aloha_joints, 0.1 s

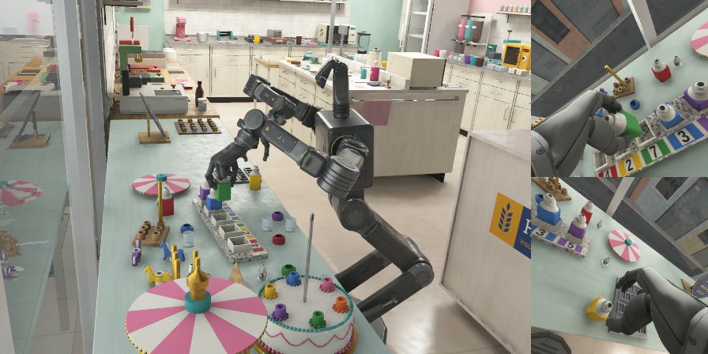R joints 121 18 -87 128 80 -97 110, 354 3 126, -1 0 -100, 100 -2 -1, 57, tips 15 11 124, 24 83 125, 7 83 125, -10 40 66, -21 39 60. L joints 112 71 -81 113 72 -89 55, 483 361 156, 0 0 -100, -96 -28 0, 39, tips 15 -20 124, 24 -73 125, 6 -73 125, -10 -43 56, -22 -42 51. Torso joints 217. Base. Camera 508 1826 724, -10 -93 -35, -99 9 5
[1.955, 1.245, -1.418, 1.968, 1.264, -1.560, 0.965, 0.40, 0.015, -0.020, 0.124, 0.024, -0.073, 0.125, 0.006, -0.073, 0.125, -0.010, -0.043, 0.056, -0.022, -0.042, 0.051, 2.107, 0.308, -1.511, 2.226, 1.403, -1.698, 1.917, 0.60, 0.015, 0.011, 0.124, 0.024, 0.083, 0.125, 0.007, 0.083, 0.125, -0.010, 0.040, 0.066, -0.021, 0.039, 0.060, 0.217, 0.000, 0.000, 0.000]

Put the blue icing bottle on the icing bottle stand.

[1.895, 1.270, -1.437, 2.003, 1.223, -1.497, 0.985, 0.25, 0.016, -0.035, 0.121, 0.023, -0.066, 0.124, 0.006, -0.067, 0.124, -0.011, -0.042, 0.056, -0.022, -0.042, 0.051, 2.087, 0.306, -1.533, 2.246, 1.369, -1.690, 1.941, 0.59, 0.015, 0.011, 0.124, 0.024, 0.082, 0.125, 0.007, 0.083, 0.125, -0.010, 0.040, 0.065, -0.021, 0.039, 0.060, 0.217, 0.000, 0.000, 0.000]
